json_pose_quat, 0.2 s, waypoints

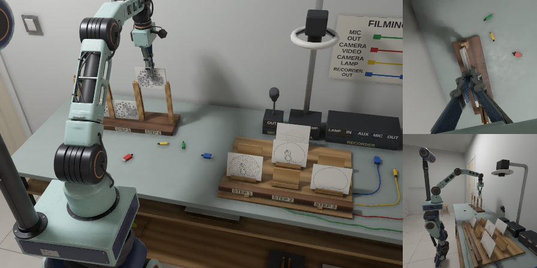R 652 2 271, 0 -1 -100, -100 3 0, 4. Base. Camera -681 -492 1021, 77 18 -61, 18 -98 -5
{"arm": {"position": [0.652, 0.002, 0.271], "rotation": [0.001, 0.695, -0.719, 0.004], "gripper": 0.004}, "base": [0.000, 0.000, 0.000]}

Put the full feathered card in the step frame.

{"arm": {"position": [0.652, 0.002, 0.234], "gripper": 0.000}}
